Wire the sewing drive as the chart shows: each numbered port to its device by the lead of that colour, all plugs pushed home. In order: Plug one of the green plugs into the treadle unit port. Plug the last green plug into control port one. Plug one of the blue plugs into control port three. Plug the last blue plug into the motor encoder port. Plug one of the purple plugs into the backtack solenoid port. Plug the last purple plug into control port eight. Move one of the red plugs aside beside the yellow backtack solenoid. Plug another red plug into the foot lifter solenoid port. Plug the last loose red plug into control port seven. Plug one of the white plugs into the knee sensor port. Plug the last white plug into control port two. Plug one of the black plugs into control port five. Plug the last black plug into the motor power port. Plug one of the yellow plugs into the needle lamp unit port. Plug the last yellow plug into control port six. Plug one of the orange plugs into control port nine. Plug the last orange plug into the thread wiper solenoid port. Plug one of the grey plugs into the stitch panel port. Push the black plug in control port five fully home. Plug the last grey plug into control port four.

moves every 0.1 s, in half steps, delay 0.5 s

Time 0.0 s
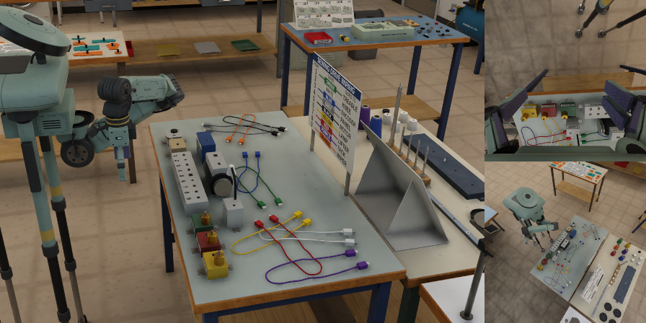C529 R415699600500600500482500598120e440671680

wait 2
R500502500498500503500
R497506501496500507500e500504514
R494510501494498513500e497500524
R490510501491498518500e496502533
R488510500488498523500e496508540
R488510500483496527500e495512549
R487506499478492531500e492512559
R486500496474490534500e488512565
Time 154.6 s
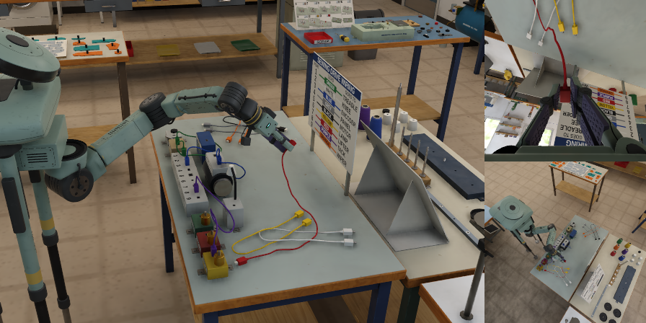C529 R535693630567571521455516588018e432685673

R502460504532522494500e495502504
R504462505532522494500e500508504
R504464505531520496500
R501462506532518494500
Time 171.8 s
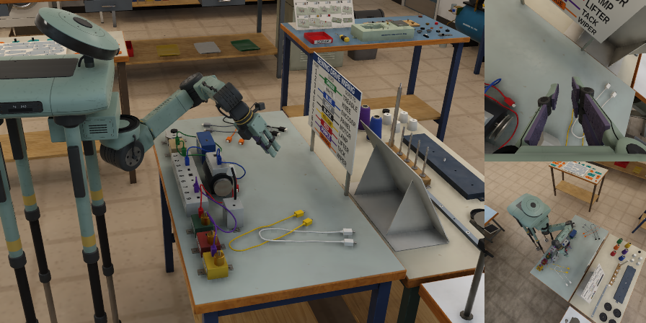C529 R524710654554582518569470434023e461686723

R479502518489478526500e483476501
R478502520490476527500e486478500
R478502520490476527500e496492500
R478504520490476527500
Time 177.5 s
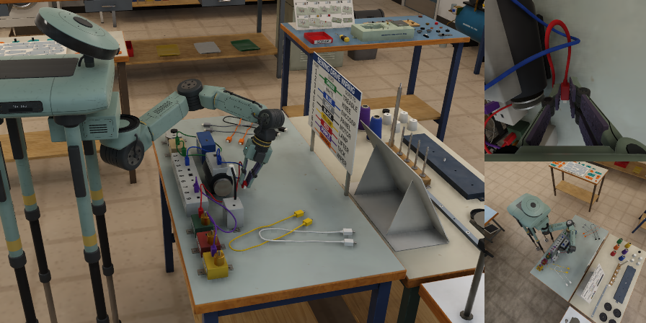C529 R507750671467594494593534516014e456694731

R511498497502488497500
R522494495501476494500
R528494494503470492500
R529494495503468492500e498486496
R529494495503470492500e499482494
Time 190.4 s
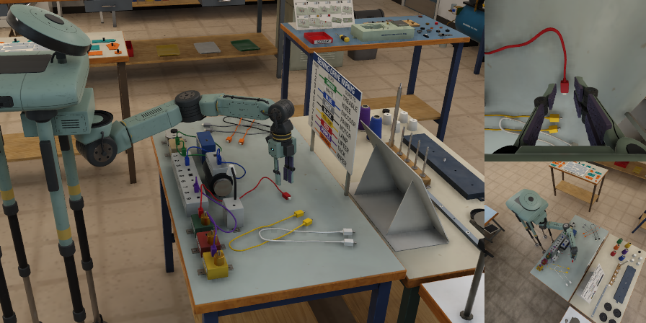C529 R539747667507599490585500553031e456700715

R500502500
R500500500500500500481
hold
hold
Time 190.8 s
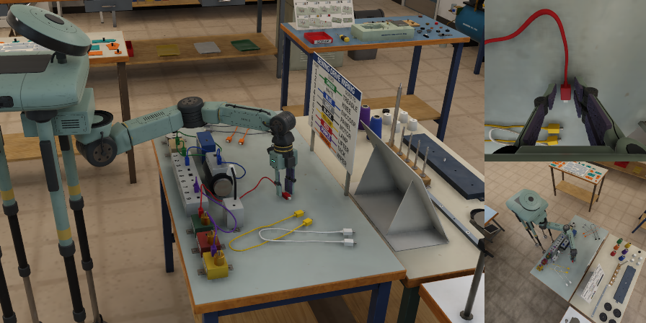C529 R540756665506599490585500552031e457705715

hold
hold
hold
hold
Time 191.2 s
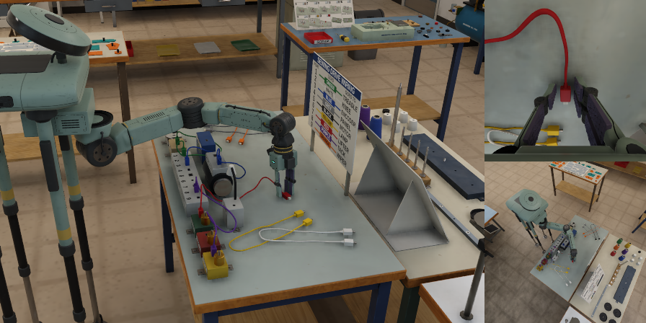C529 R540757665506599490585500552030e457705715

R500500500500500500490
R500498500
R500482500e499484497
R500458500e499474494
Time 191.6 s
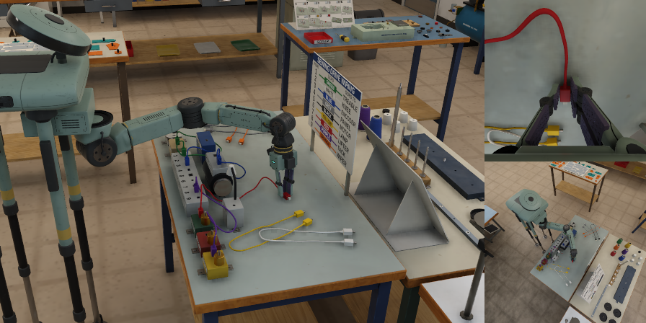C529 R540757665506599490585500552018e457705715

R500430500e500466488
R500412500e499458483
R500400500e500450477
R500402500e500452474
R500400500e500452469
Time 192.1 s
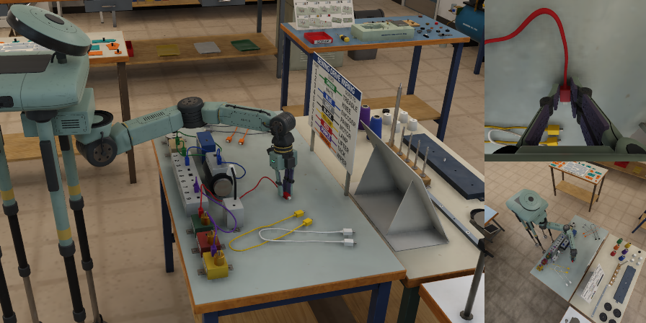C529 R540755665506599490585500552018e457704715

R499404502e501454465
R500404500e502454459
R500408500e502456454
R498446499
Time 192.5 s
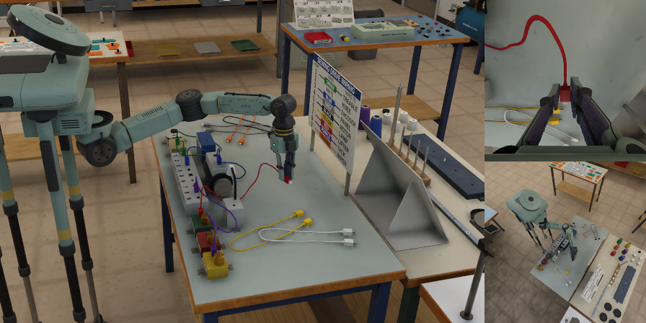C529 R540738665506599490585500552018e457696711

R500482500
hold
hold
hold
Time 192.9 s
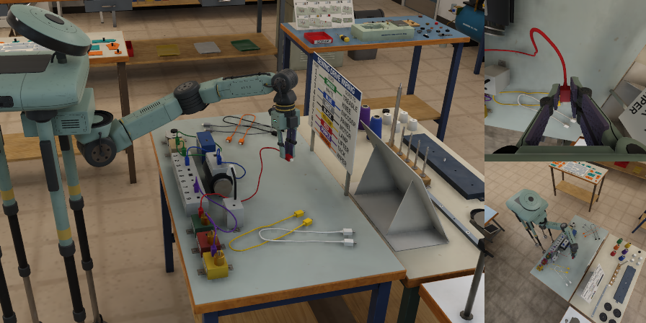C529 R540716665506599489585500552018e457685704

hold
hold
hold
hold
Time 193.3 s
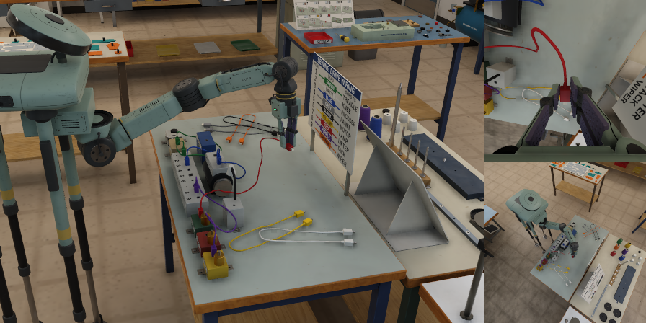C529 R540709665506599490585500552018e457682700

hold
hold
hold
B497500500
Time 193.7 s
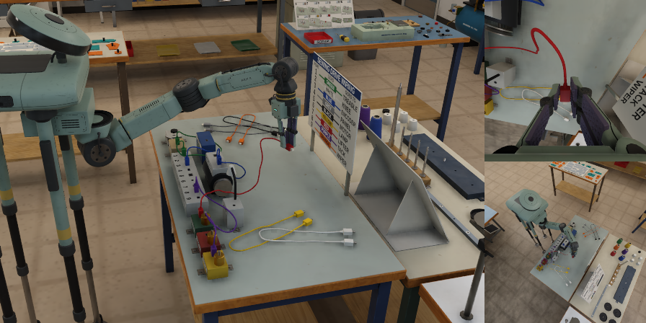C529 R539709665506599490585500552018e457682700

B488501500
B475503500
B461504500
B450505500
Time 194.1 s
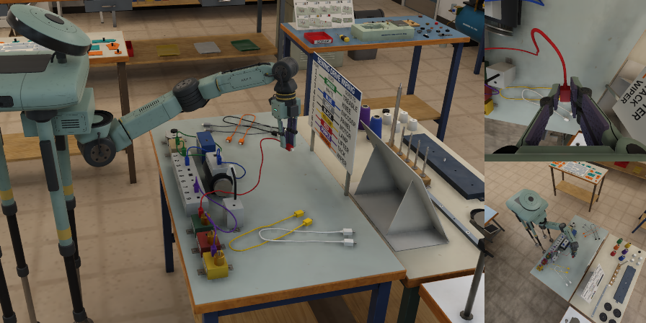C529 R539709665506599490585500552018e457682700

B444505500
B439505500
B438506501
B440506501
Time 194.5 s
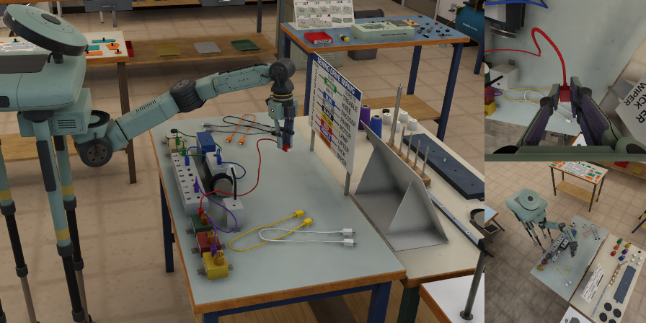C529 R535709665506599490585500552018e452682699

B445505500
B452505500
B461504500
B473502500
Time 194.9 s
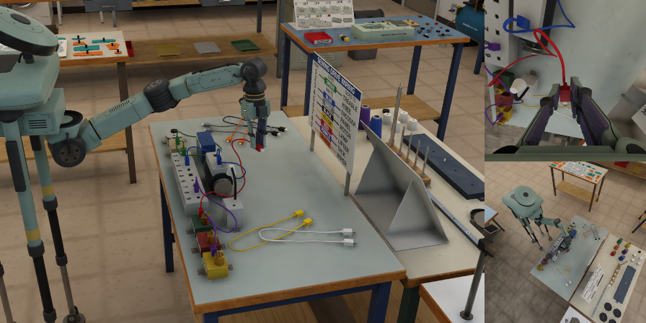C529 R511709664506599490585500552018e428682699

B487501500
hold
hold
hold
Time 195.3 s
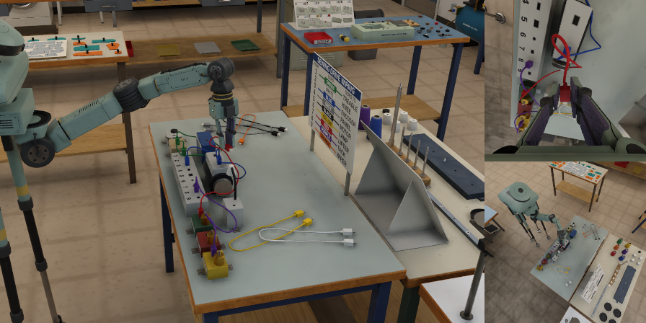C529 R486709663506599490585500553018e404682698

hold
hold
hold
R496502500504512490500
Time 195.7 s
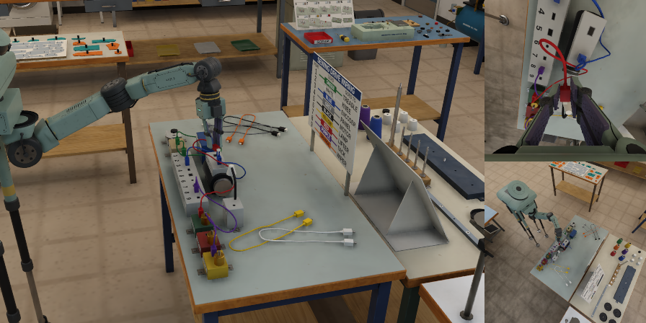C529 R479709663506599490585500553018e396682698

R490504496507524481500
R488504497510528476500
R489506498510528476500
R490506496511528479500
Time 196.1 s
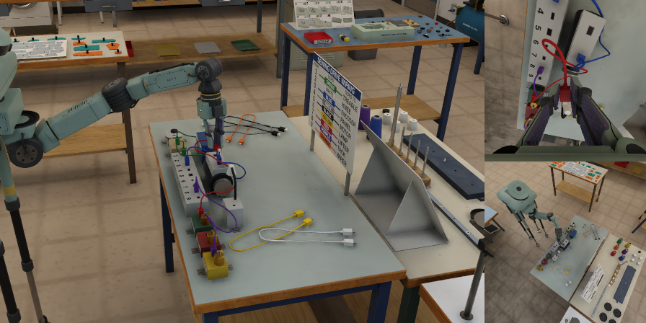C529 R479709663506599490585500553018e396682698

R489506498513528480500
R488504497513526480500e481512538
R489504495515526479500e482518536
R490506496517526480500
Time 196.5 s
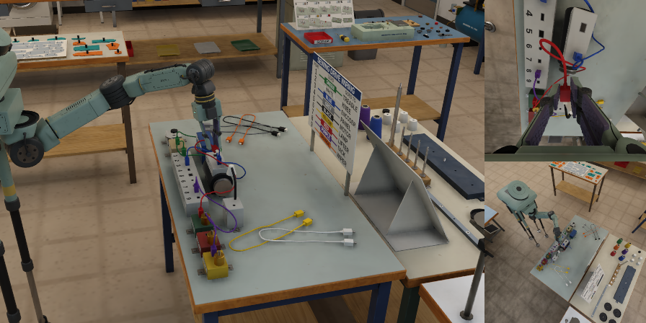C529 R477710663517598493591487540018e392682706

R490504496517526480500
R489504498517526480500
R489506498520524479500
R489506498522524480500e488518523
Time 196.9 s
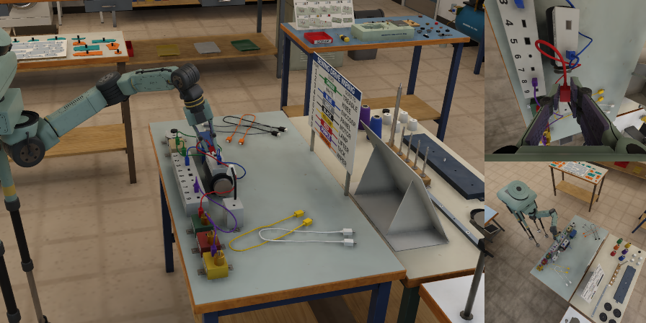C529 R475711662532595497593469519018e388683716

R489504495522524483500e495524520
R489506498523522481500
R490504496523520481500
R488504497525520483500
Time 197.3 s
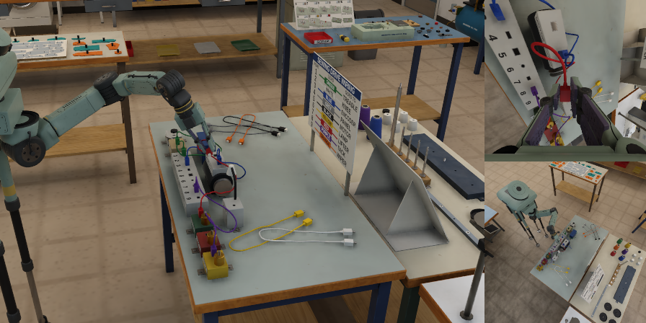C529 R473712662547588501588453496018e384685722

R488504497527520484500
R489506498527520484500
R490506496528520482500e490506513
R489504495528518482500e497520512
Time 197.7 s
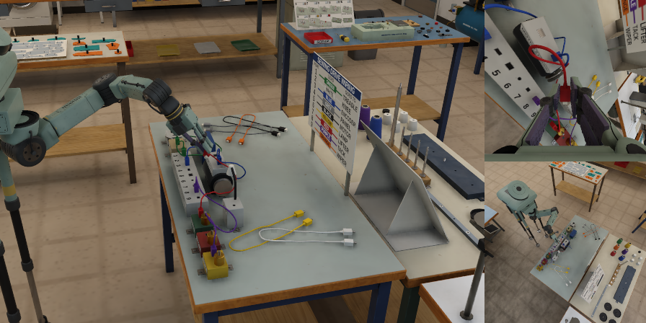C529 R471713661560580506578444472018e381688727

R489504498529516483500e495510508
R489504498531514484500
R489504495531514484500
R487504494531514484500e500508504
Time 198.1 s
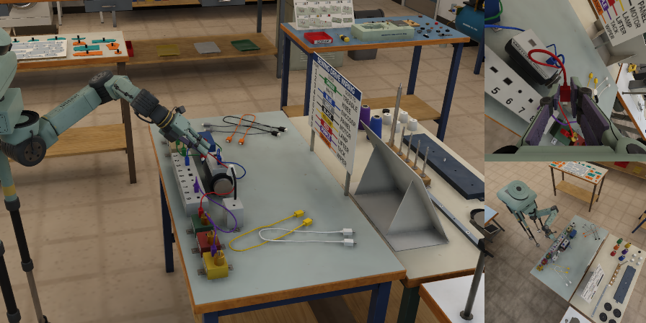C529 R468714660571569511564442450018e377686730

R488504497530512486500e504518505
R489506498532512487500e500502500
R489504498533510485500e498488496
R488504497533508485500e507504497
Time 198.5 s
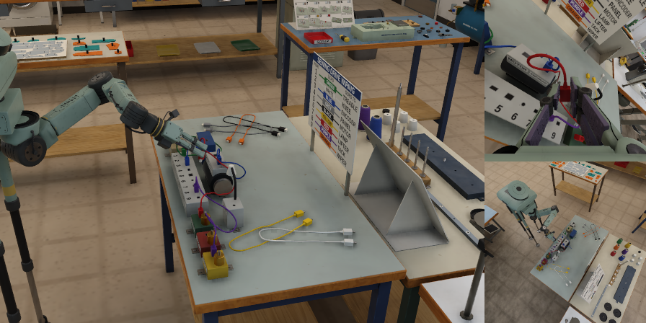C529 R466715660581556515549447431018e376688732

R489504495535508486500e509508496
R489504495535506486500e508494491
R488506497535506486500e508498491
R488516497535504486500e516516493
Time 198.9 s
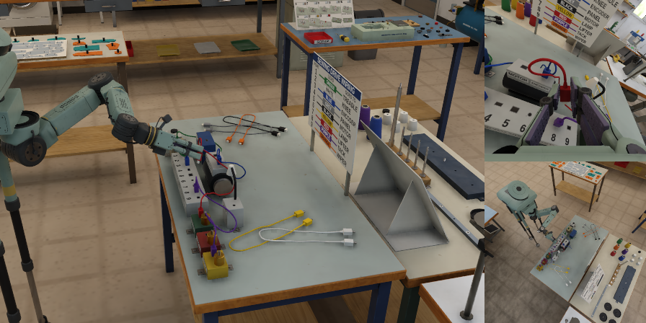C529 R463716659589542518536461415018e376688732

R489534498532502487500e522518488
R492566497521502492500
R497586498508500498500
R500574500
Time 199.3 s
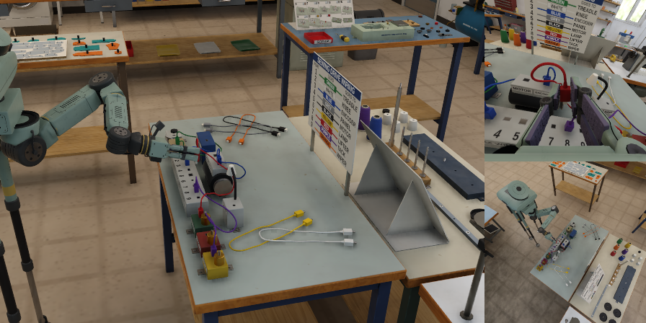C529 R461717658594527521527480406018e377688731

R500544500
R500518500
hold
R500500500500500500500
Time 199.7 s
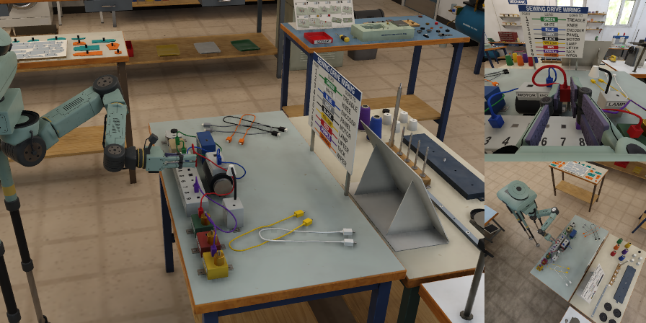C529 R458724658596513523524499403018e381692729

hold
hold
hold
hold
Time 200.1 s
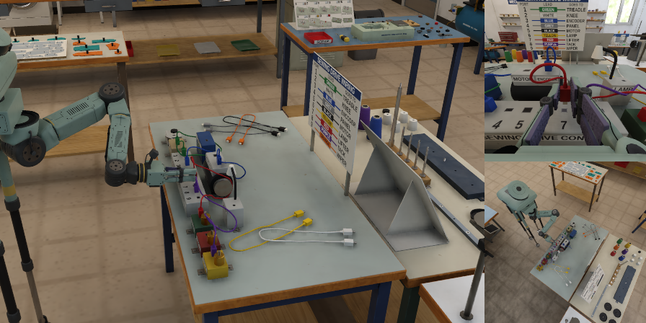C529 R458735658596513524524500403018e384697727

hold
R502500501
hold
hold
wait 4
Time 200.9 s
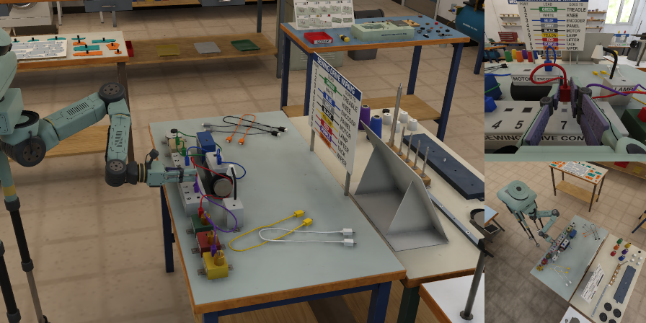C529 R458735658596513524524500403018e384697727

R497508501501500498500
R496516500
R497518501499500497500
R500516500
R500510500
R500508500
R500512500
R500516500
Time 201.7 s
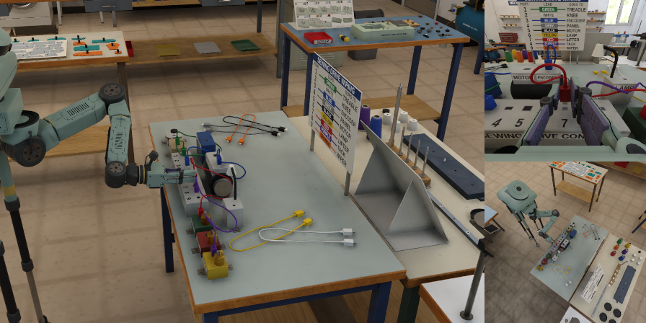C529 R458737658596512524524500403018e385698727

R502520501501500503500
R502524501499500506500
R502526501497500508500
R502530501499500509500
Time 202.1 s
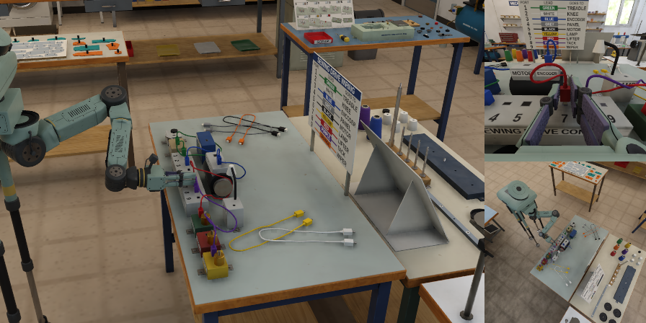C529 R458740658596512524524499403018e385700727

R500524500499500509500
hold
hold
R502512501500500504500
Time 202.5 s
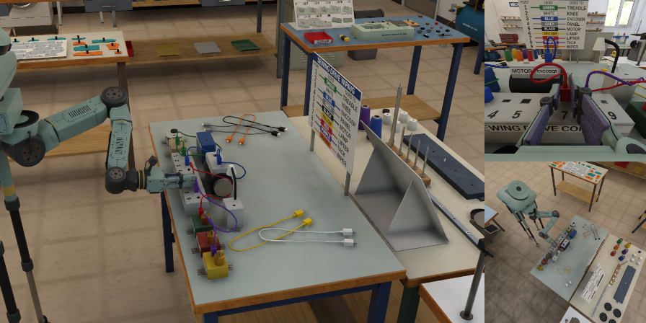C529 R458741658597511524524499403018e386702727

R502502501501500503500
R503498499501500503500
R501496498
hold
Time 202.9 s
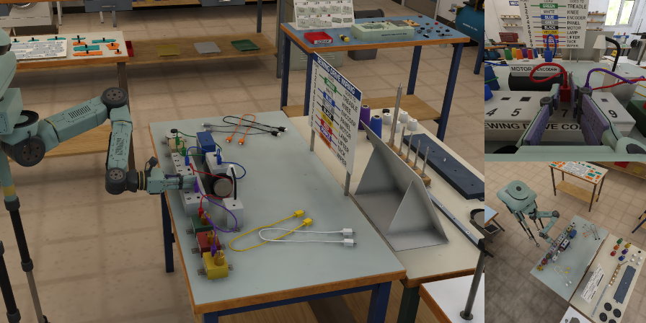C529 R458742658596511524524499403018e386702727

hold
R500498500501500498510
R500500500501500498508
hold
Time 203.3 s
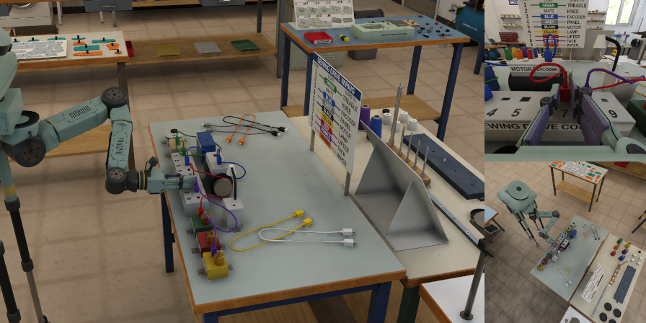C529 R458742658596512524524499403018e386702727

hold
hold
hold
hold
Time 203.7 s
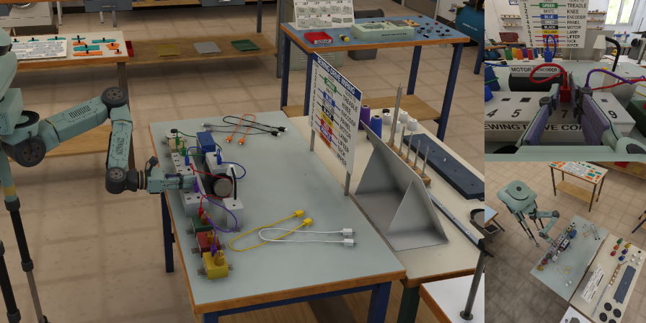C529 R458742658596512524524500403022e386702726

R474476493496500500500
R451448488492500502500e486474508
R460430492483498504500e479472515
R485424498474496505500
R498422499468496506500
R500430500471496505500
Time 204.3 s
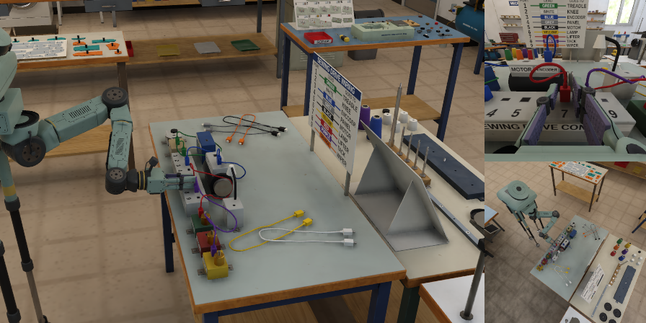C529 R457741658596512524524499403026e386702726

R500456500482496503500
hold
hold
hold
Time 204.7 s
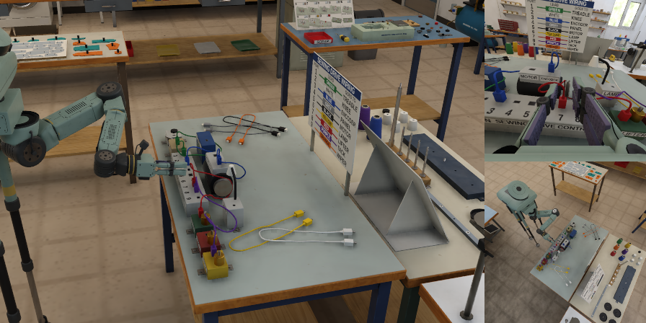C529 R450726656596519523526486404026e382698729

hold
Re493466496
Re486438492
Re482430487
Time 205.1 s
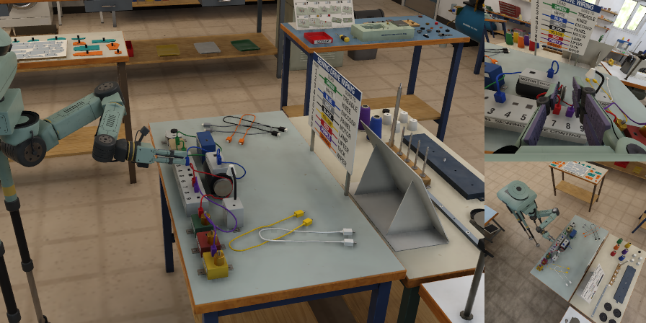C529 R451719656594524523528476407026e380698732

Re481428481
R500500500499500502500e479430480
R500500500e478434479
Re483452482
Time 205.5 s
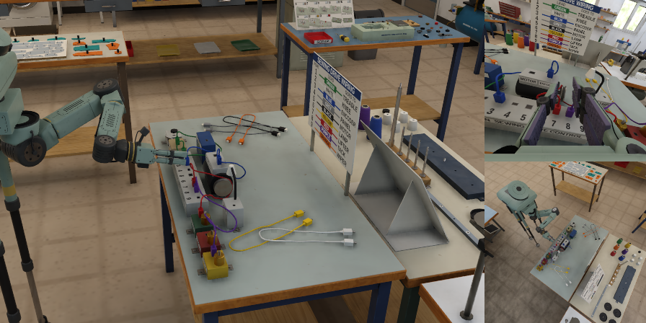C529 R451719656595523523528476407026e380695731

hold
hold
hold
B501498500
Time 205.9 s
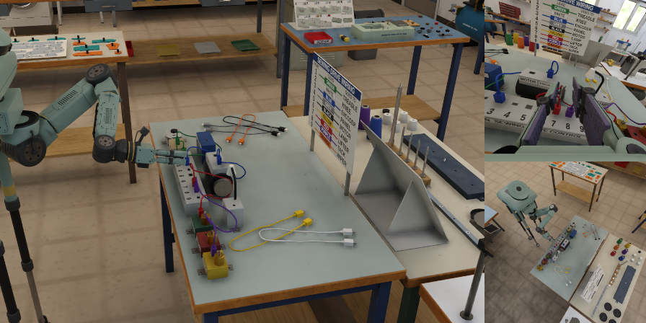C529 R451719656595523523528476407026e376680727

B503496500
B505492500
B507489500
B509485500
B511482500
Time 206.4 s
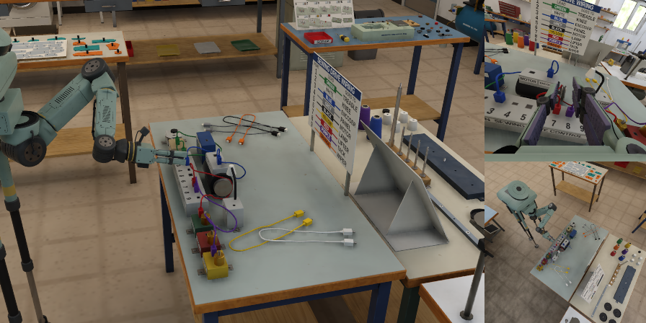C529 R451719656595523523528476407026e374674725

B512479500
B514476500
B516473500
B517470500
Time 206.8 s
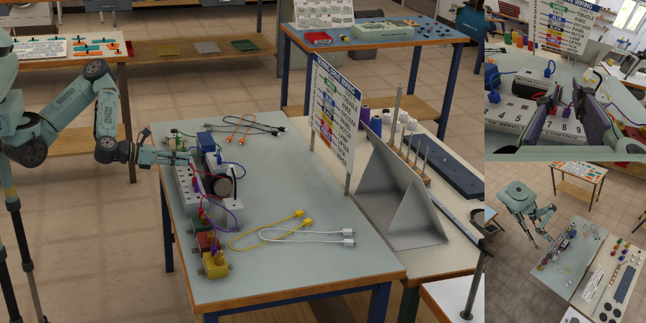C529 R453719653595523523528476407026e376674723

B519468500
B520466500
B521464500
B523461501
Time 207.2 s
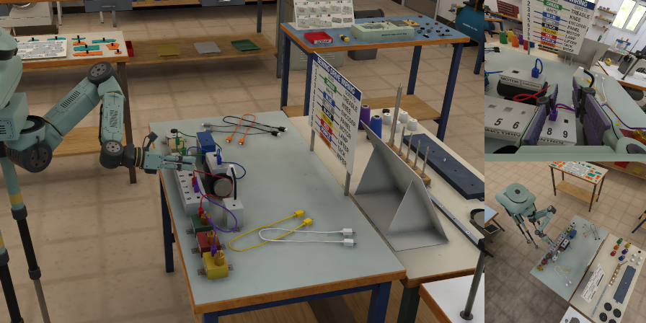C529 R459719645595523523528475407026e382674714

B524460501
B525458500
B525458500
B525457500
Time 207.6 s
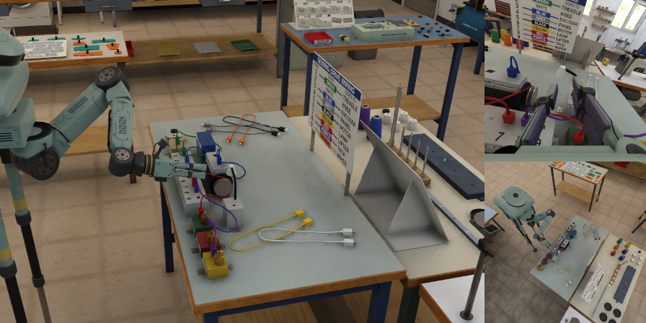C529 R469719633595523523528476407026e392674702

B525456500
B526455500
B526455500
B527455500
